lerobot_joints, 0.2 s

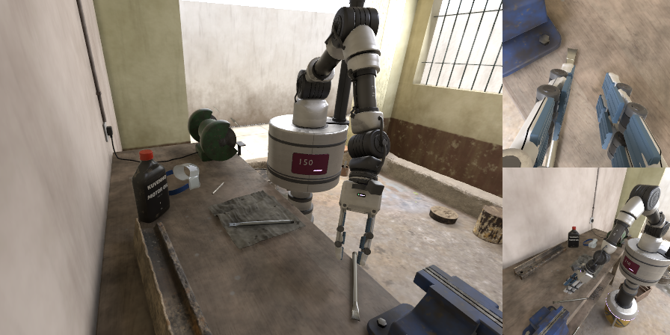R joints -7 54 97 -109 17 -50, 670 14 980, 57 -20 -79, -31 -95 1, 34. Torso joints 189. Camera 1143 -194 1392, -91 -4 -41, -5 100 2
{"j1.pos": -7.5, "j2.pos": 53.7, "j3.pos": 97.5, "j4.pos": -109.0, "j5.pos": 16.6, "j6.pos": -50.0, "grip.pos": 28, "t1.pos": 188.5}

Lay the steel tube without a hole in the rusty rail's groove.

{"j1.pos": -9.3, "j2.pos": 56.3, "j3.pos": 93.3, "j4.pos": -105.7, "j5.pos": 16.4, "j6.pos": -52.4, "grip.pos": 28, "t1.pos": 188.6}
